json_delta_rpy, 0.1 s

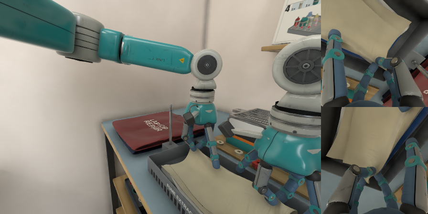R 424 35 60, 0 0 -100, 80 -61 0, 0, tips 0 -5 119, 78 0 121, 0 7 120, -32 0 123. L 495 206 63, -1 0 -100, -80 60 1, 0, tips 0 12 122, 82 0 119, 0 1 119, -36 0 123. Base. Head 39 15. Camera 150 59 272, 75 61 -26, 63 -78 0

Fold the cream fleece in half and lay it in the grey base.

{"right": {"position": {"x": 2.2, "y": 0.2, "z": -1.4}}, "left": {"position": {"x": 2.3, "y": -0.4, "z": -1.5}}}
